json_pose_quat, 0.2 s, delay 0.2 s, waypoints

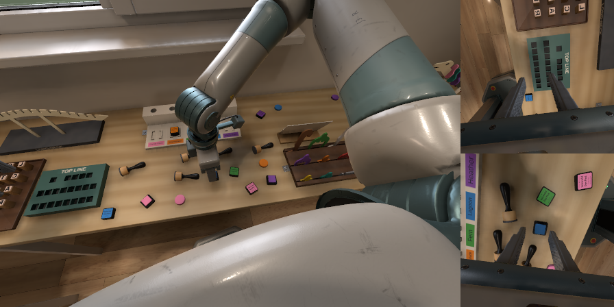R 374 -54 45, 1 0 -100, -99 12 -1, 50. L 442 401 186, 0 -1 -100, 98 -17 0, 50. Base. Camera 119 -22 548, 49 -19 -85, -35 -94 0
{"right": {"position": [0.374, -0.054, 0.045], "rotation": [0.005, -0.663, 0.749, -0.004], "gripper": 0.050}, "left": {"position": [0.442, 0.401, 0.186], "rotation": [0.002, 0.766, 0.643, -0.002], "gripper": 0.050}, "base": [0.000, 0.000, 0.000]}

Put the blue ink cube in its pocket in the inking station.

{"right": {"position": [0.368, -0.056, 0.042], "rotation": [0.003, -0.663, 0.748, -0.003]}, "left": {"rotation": [0.002, 0.770, 0.638, 0.001]}}
